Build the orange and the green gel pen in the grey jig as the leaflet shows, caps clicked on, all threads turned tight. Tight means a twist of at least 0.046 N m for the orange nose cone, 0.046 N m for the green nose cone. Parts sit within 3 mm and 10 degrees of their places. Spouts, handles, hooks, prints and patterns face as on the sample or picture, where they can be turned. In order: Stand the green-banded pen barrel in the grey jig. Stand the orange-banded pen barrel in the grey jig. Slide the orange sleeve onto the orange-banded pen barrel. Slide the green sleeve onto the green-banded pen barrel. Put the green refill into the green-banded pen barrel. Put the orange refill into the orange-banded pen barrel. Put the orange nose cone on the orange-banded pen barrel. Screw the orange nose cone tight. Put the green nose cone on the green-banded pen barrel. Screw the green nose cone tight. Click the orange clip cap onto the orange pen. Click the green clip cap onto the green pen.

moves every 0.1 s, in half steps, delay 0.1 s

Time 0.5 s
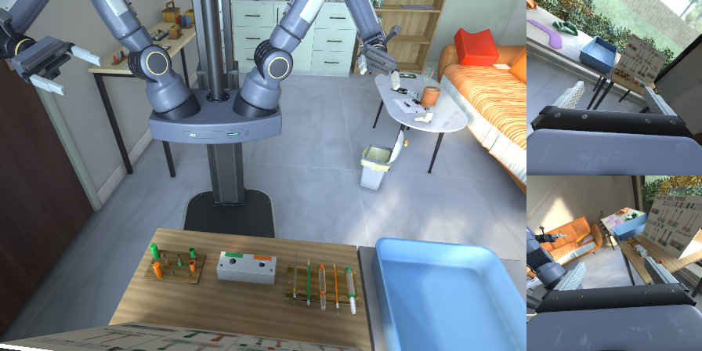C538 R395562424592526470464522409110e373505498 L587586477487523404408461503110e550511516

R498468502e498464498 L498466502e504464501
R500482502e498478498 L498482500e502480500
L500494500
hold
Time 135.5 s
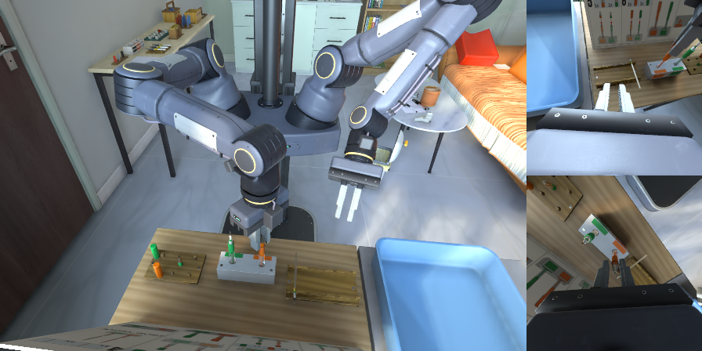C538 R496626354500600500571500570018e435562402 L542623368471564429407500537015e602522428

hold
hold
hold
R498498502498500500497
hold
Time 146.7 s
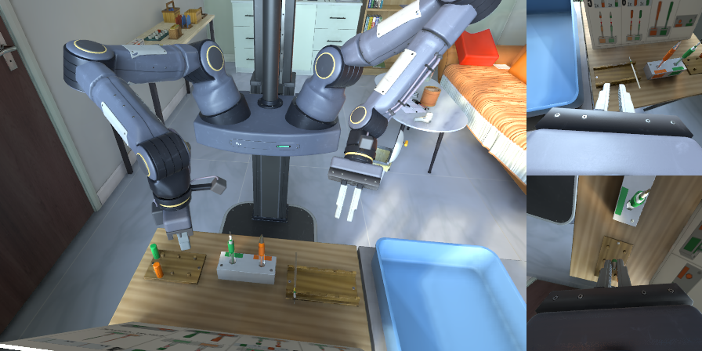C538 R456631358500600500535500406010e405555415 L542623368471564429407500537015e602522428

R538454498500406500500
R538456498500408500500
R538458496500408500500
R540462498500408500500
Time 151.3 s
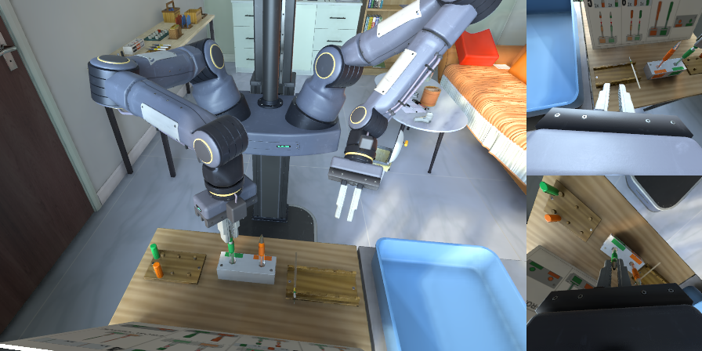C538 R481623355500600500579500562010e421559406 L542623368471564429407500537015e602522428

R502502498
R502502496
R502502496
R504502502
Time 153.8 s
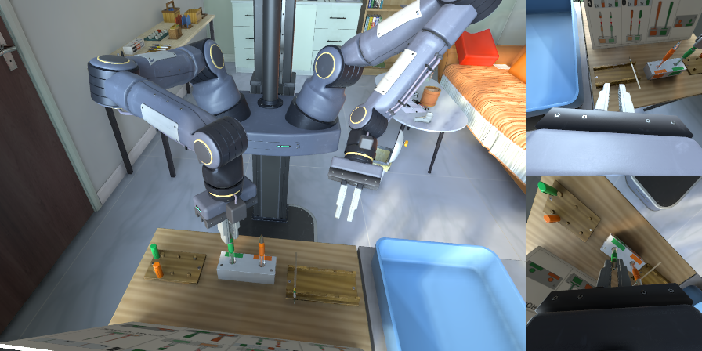C538 R481623355500600500581500559010e421559406 L542623368471564429407500537015e602522428

R498502504500590500500
R498502504500604500500
R498502502500604500500e502498500
R498502502500606500500
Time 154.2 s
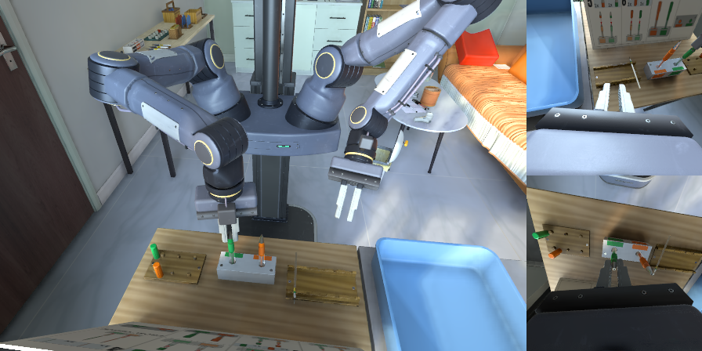C538 R481624355500600500600500501010e421557406 L542623368471564429407500537015e602522428

R498502502500604500500
R498502504500604500500
R498502502500606500500
R498502502500608500500
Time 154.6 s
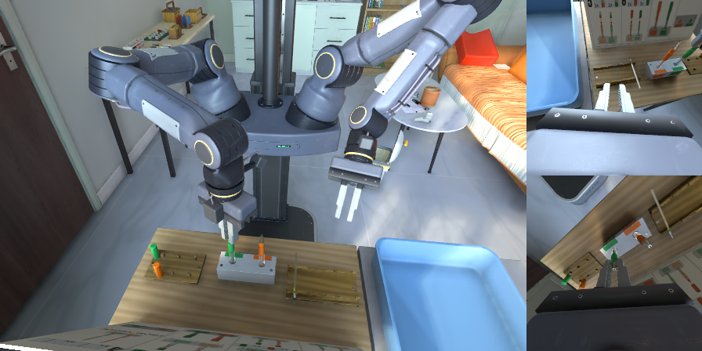C538 R481624356500600500571500430010e422555407 L542623368471564429407500537015e602522428

R498502502500604500500
R498502502500604500500
R498502504500606500500e504494500
R498502504500606500500
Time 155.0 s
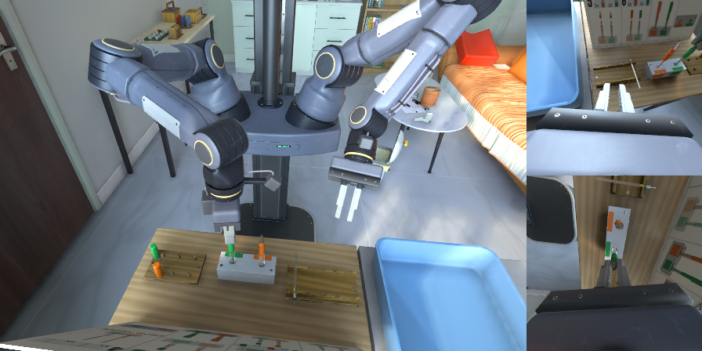C538 R481624355500600500499500400010e423552407 L542623368471564429407500537015e602522428

R498502502500606500500
R498502502500608500500
R498502502500604500500
R498502502500602500500
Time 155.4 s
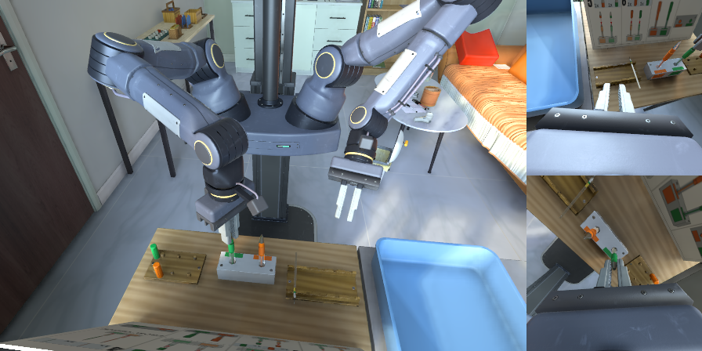C538 R481624355500600500434500425010e424549408 L542623368471564429407500537015e602522428

R498502504500606500500
R498502504500608500500
R498502502500604500500
R498502502500606500500
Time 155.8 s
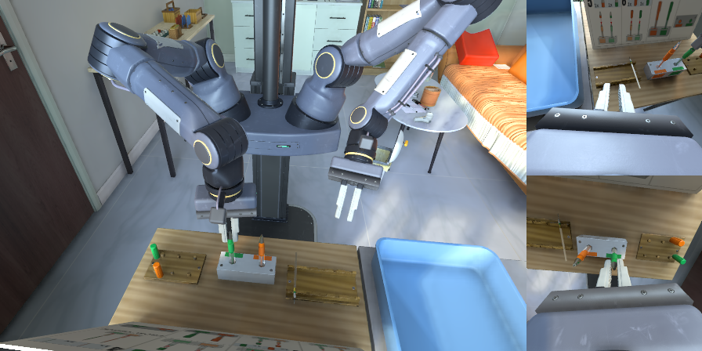C538 R481624356500600500400500503010e426545408 L542623368471564429407500537015e602522428

R498502502500606500500e510490502
R498502502500604500500
R498500502500606500500
R498502502500606500500
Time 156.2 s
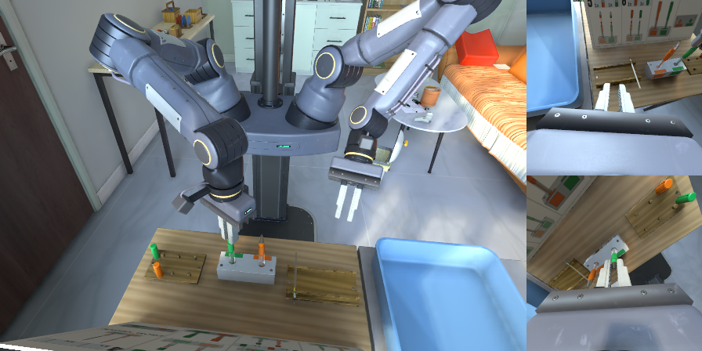C538 R481624355500600500433500574010e428542409 L542623368471564429407500537015e602522428

R498502502500604500500
R498502504500604500500
R498502504500606500500
R498500502500604500500
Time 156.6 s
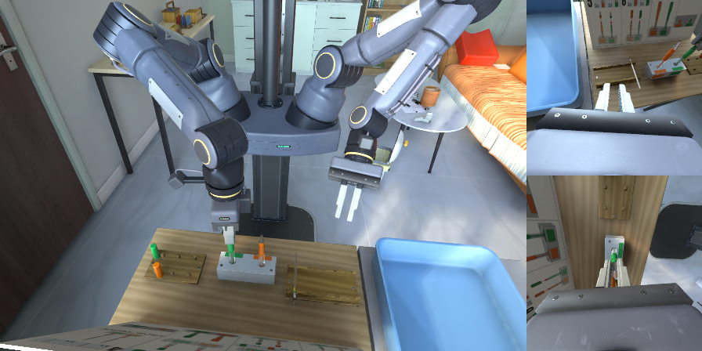C538 R481624355500600499497501600010e432537410 L542623368471564429407500537015e602522428

R498500502502598500500
R498500502502558500500
R498500504500522500500
hold
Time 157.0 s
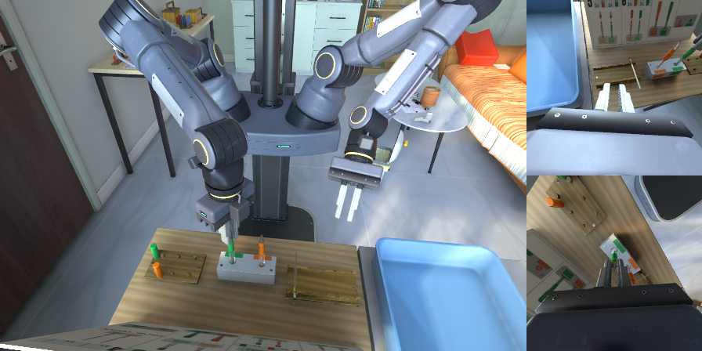C538 R481624355500600500566500575010e435534411 L542623368471564429407500537015e602522428

hold
R498500502500498500508
hold
hold
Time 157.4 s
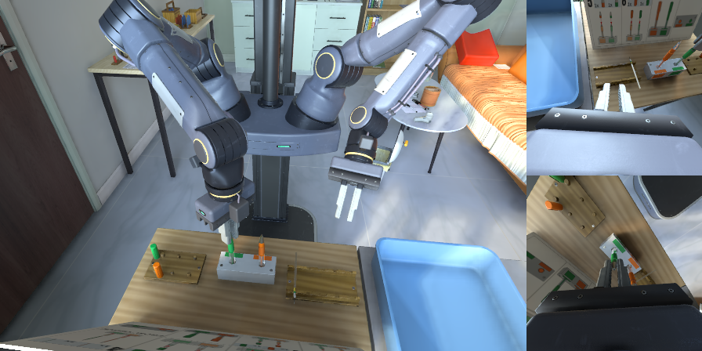C538 R481624355500600499567500574010e435534411 L542623368471564429407500537015e602522428

hold
hold
hold
R500500502500498500500
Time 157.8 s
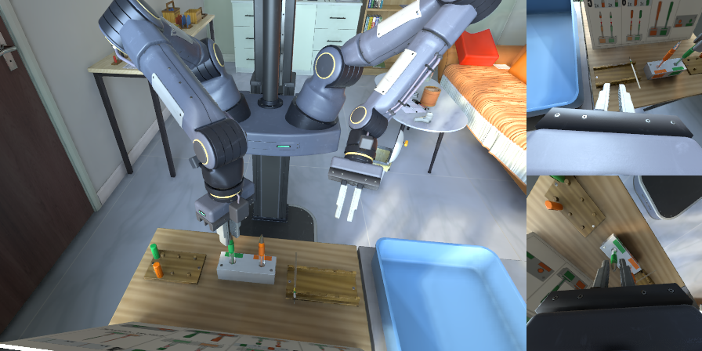C538 R480624356500600500567500574018e435534411 L542623368471564429407500537015e602522428

R500504502500486500500
R498506502500468500500
R496504502500436500500
R498500502500410500500
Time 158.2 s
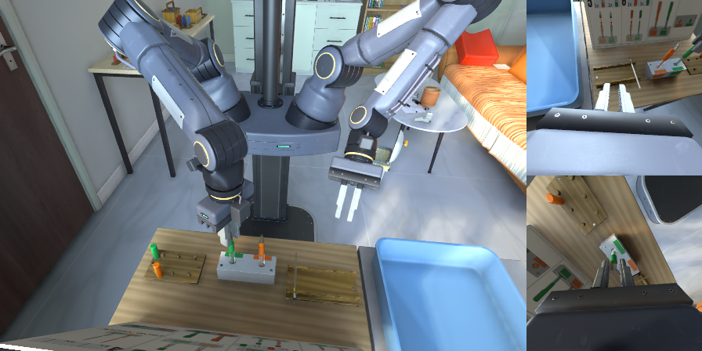C538 R481625356500600500557500582018e434535411 L542623368471564429407500537015e602522428

R500498502500398500500
R500498502500394500500
R500498502500394500500
R498498502500396500500
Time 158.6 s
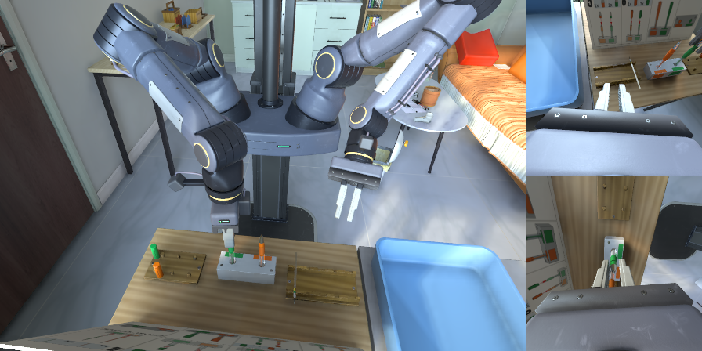C538 R480626356500600500496500600018e431539410 L542623368471564429407500537015e602522428

R498500502500392500500e484526493
R500500502500392500500
R498498502500394500500
R498498502500394500500
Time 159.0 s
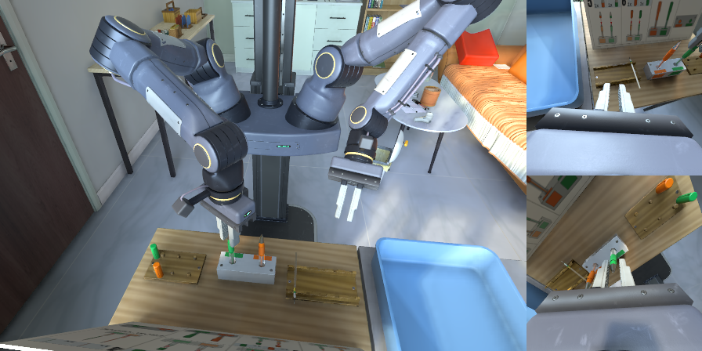C538 R480626356500600500419500559018e428543409 L542623368471564429407500537015e602522428

R500500502500396500500
R500498502500394500500
R498498502500396500500
R498500502500394498500
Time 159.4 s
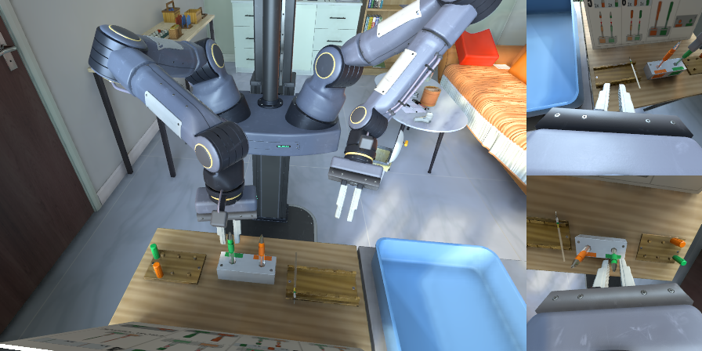C538 R480625356499600500402499482018e426547408 L542623368471564429407500537015e602522428

R500500502500392498500
R500498502500394500500
R500498502500394500500
R498500502500394500500e494524494
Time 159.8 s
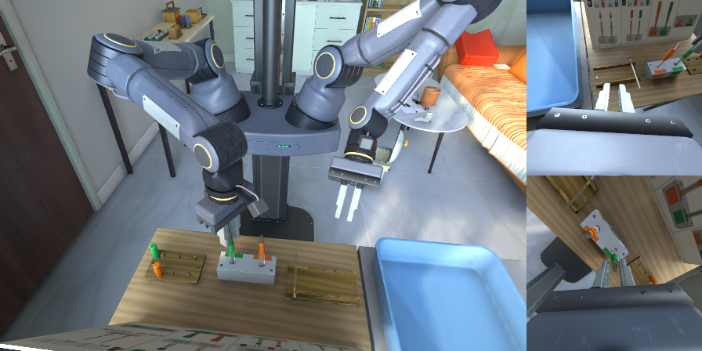C538 R480625356500600500437500423018e424550407 L542623368471564429407500537015e602522428

R498498502500394500500
R500498502500394500500
R500498502500394500500
R498500502500392500500
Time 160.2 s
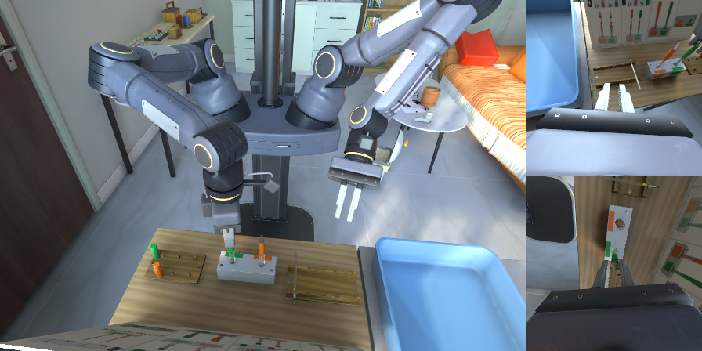C538 R480625356500600500511500401018e422554407 L542623368471564429407500537015e602522428

R498500502500392500500
R500498502500394500500
R500498502500392500500
R498498502500394500500e498520496
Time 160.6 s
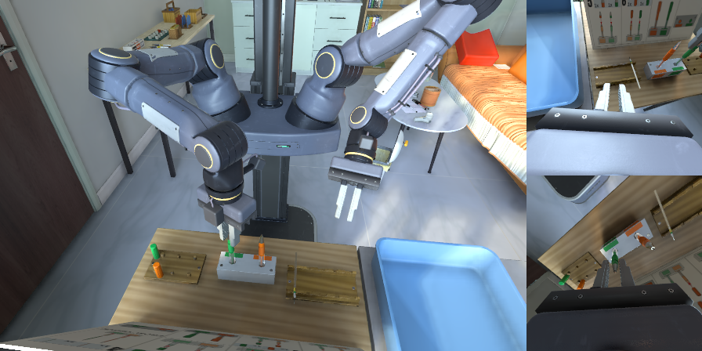C538 R480626356500600500586500448018e422556406 L542623368471564429407500537015e602522428

R498498502500394500500
R498500502500394500500
R500500502500394500500
R500498502500402500500
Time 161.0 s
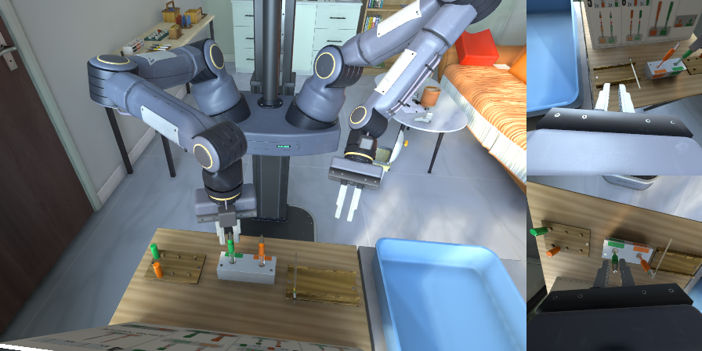C538 R480626356500600500596500526018e421560406 L542623368471564429407500537015e602522428

R500498502500440500500
hold
hold
hold
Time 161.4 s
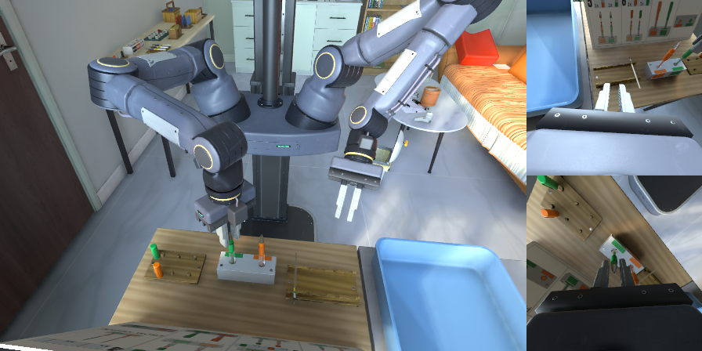C538 R480626356500600500574500567018e421561406 L542623368471564429407500537015e602522428

R498498502500500500490
hold
hold
hold
hold
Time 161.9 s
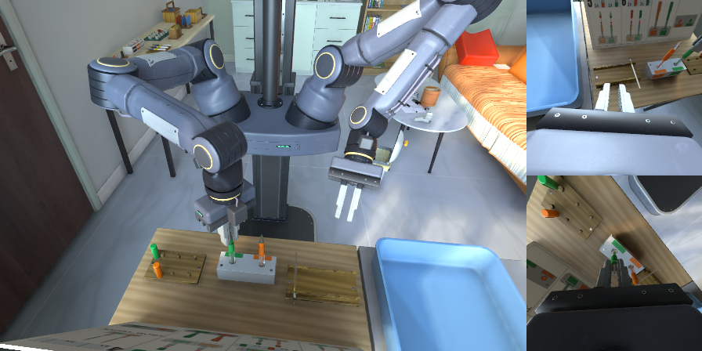C538 R480626356500600500574500567011e421561406 L542623368471564429407500537015e602522428

hold
R500498502500500500497
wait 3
R498498502498546500500
R498498502498592500500
R500498502500606500500e506496498
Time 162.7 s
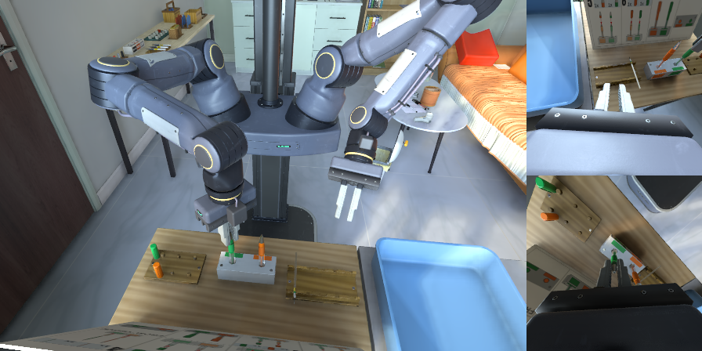C538 R480626356500600500583500556010e421560406 L542623368471564429407500537015e602522428

R500500500500606500500
R498500500500610500500
R498498502498610500500
R498498502498608502500
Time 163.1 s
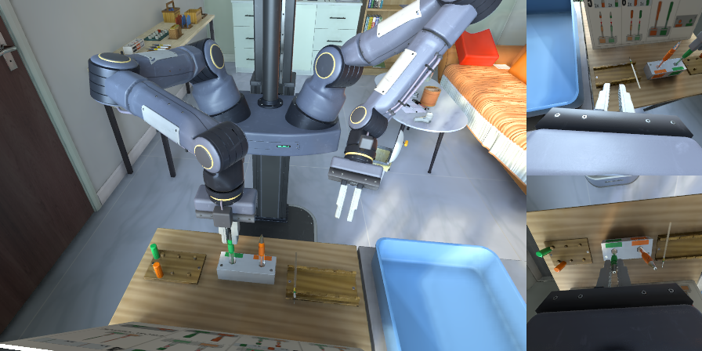C538 R481626356500600501598500478010e421558406 L542623368471564429407500537015e602522428

R496498502500608502500
R496498502500608500500e502496500
R496498502500608500500
R498498502500608502500
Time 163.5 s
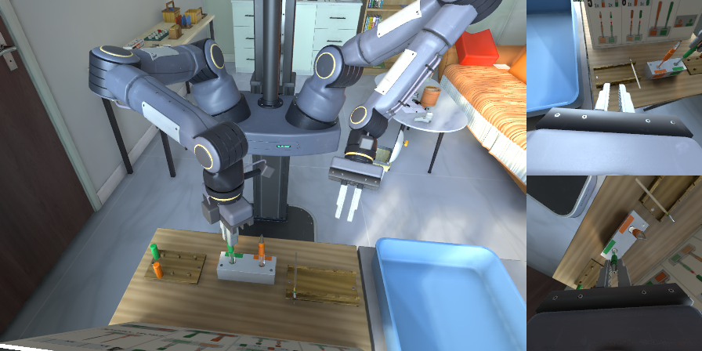C538 R481625355500600500550500413010e422555407 L542623368471564429407500537015e602522428

R498498502500610502500
R498498502500608502500
R498498502500606502500
R498500504500608502500
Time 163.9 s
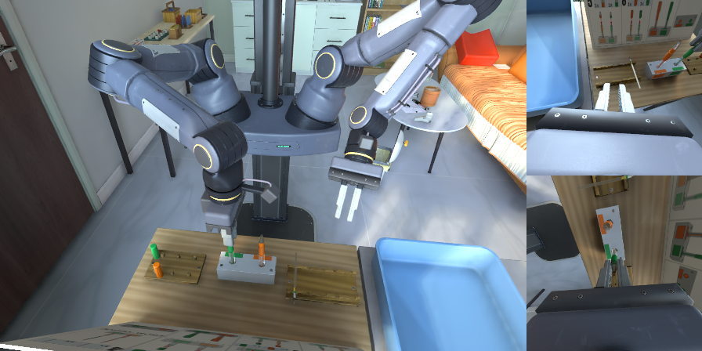C538 R481625355500600500471500404010e423552407 L542623368471564429407500537015e602522428

R498498504498610500500
R498498502500608500500
R498498502500608500500e508490500
R498498502500606502500
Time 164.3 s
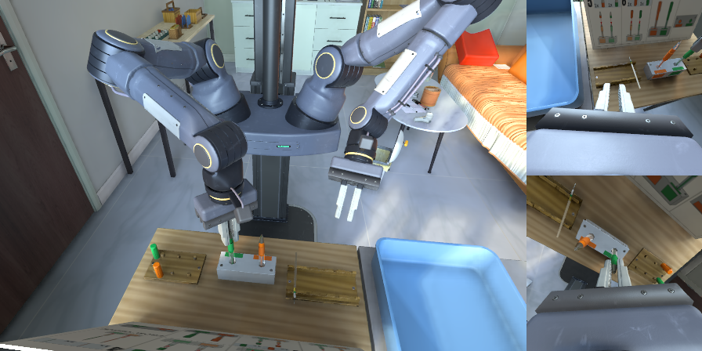C538 R481626355500600500410500457010e425548408 L542623368471564429407500537015e602522428

R498498502500608502500
R498498504500608500500
R498498504500608500500
R498498502500608500500
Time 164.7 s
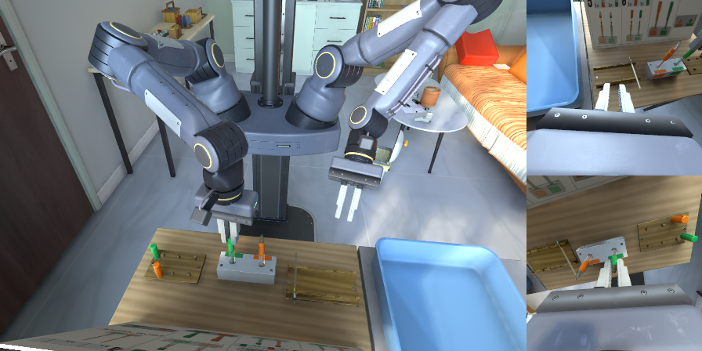C538 R481626355500600500407500536010e426545408 L542623368471564429407500537015e602522428

R498498502500608502500
R498498502502610502500
R498498502500608500500
R498498502500608500500
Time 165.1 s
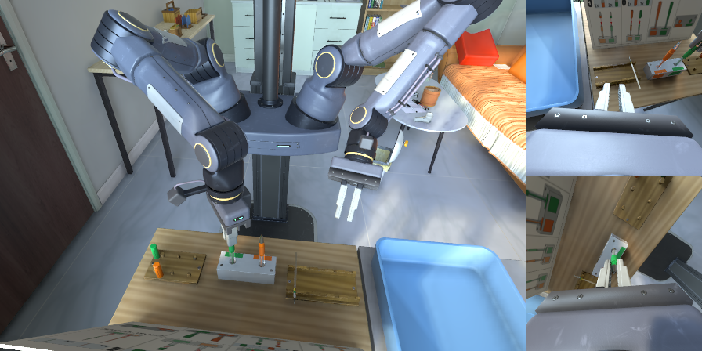C538 R481626355500600500464500593010e430540409 L542623368471564429407500537015e602522428

R498498504500606500500
R498498502500606500500e514488503
R498498502500600502500
R498500502502562502500
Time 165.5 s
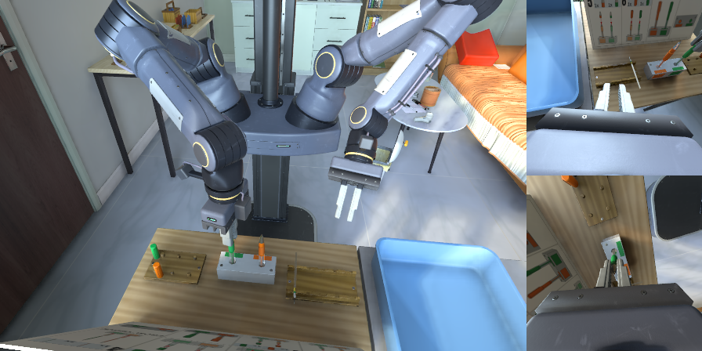C538 R481625355500600499534500594010e433536410 L542623368471564429407500537015e602522428

R498498502500520500500
hold
hold
R498498502500500502508
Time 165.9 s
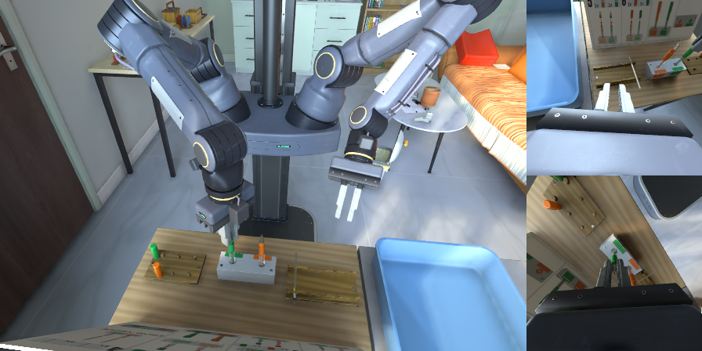C538 R481626355500600500567500574010e434535411 L542623368471564429407500537015e602522428

hold
hold
hold
hold
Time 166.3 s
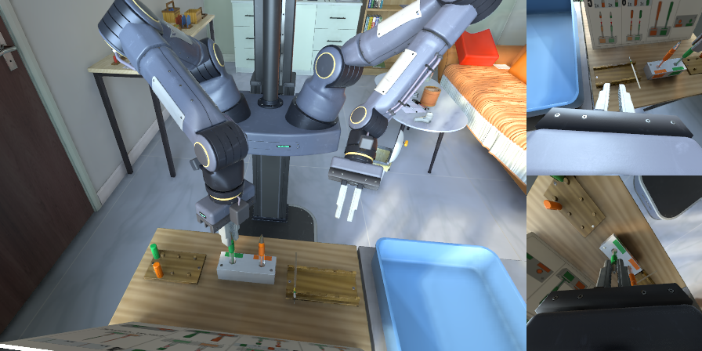C538 R481625355500600500567500574010e434535411 L542623368471564429407500537015e602522428

hold
R500498504500498500500
R500500504500486500500
R498500502500466500500
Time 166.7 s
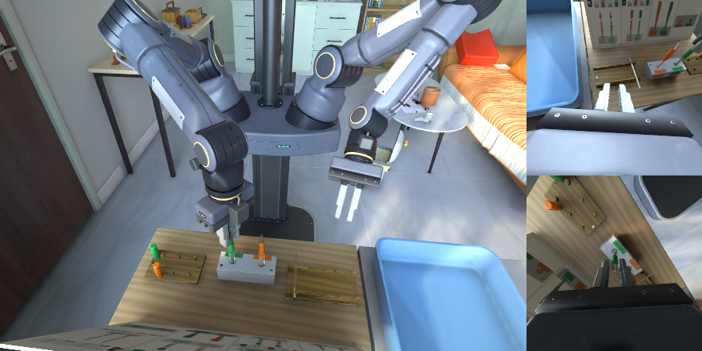C538 R480625356499600500566501575018e434535411 L542623368471564429407500537015e602522428

R498500502500434500500
R500498502500406500500
R500498502502394500500
R498500502500392500500
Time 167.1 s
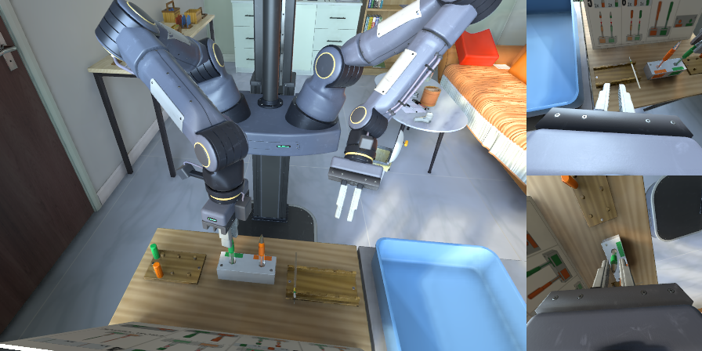C538 R480626356499600500525500597018e432537410 L542623368471564429407500537015e602522428

R498500502500394498500
R498498502500390500500
R500498502500392500500
R500498502500394500500
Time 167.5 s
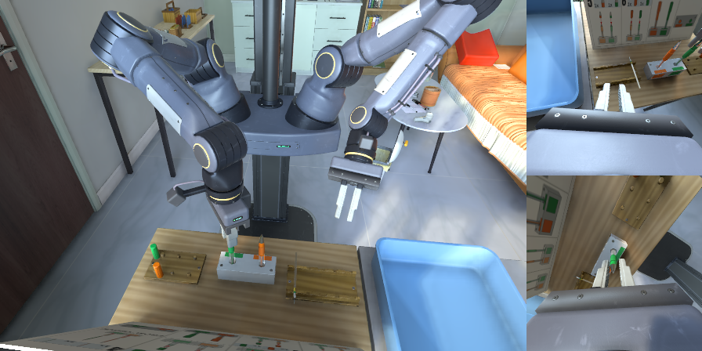C538 R480626356500600500455500589018e429541409 L542623368471564429407500537015e602522428

R500498502500392500500
R498500502500390500500
R498500502500390500500e486526495
R500498502500390500500
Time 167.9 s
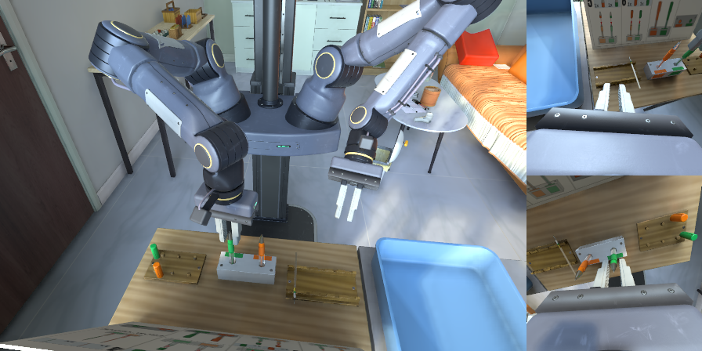C538 R480626356500600500402500518018e426545408 L542623368471564429407500537015e602522428

R500498502500392500500
R500498502500394500500
R498500502500394500500
R498500502500392500500
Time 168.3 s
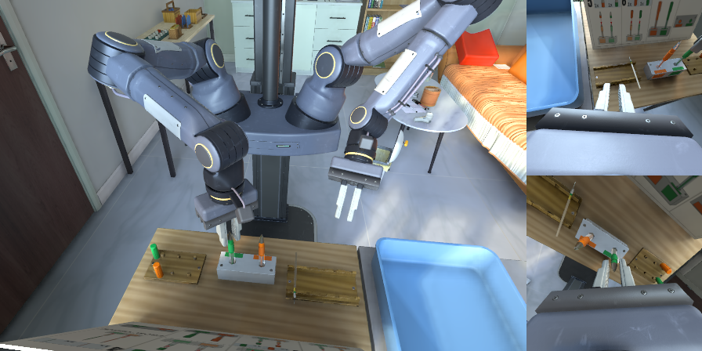C538 R481625356499600500421499439018e424550407 L542623368471564429407500537015e602522428

R498498502500390500500
R500498502500392500500
R500498502502392500500
R498500502502392500500
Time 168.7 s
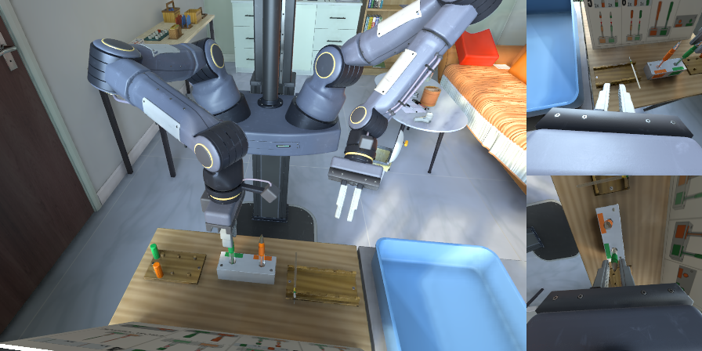C538 R480626356500600500491500400018e423553407 L542623368471564429407500537015e602522428

R498500502500392500500e494524496
R500498502500392500500
R500498502500392500500
R498498502500392500500
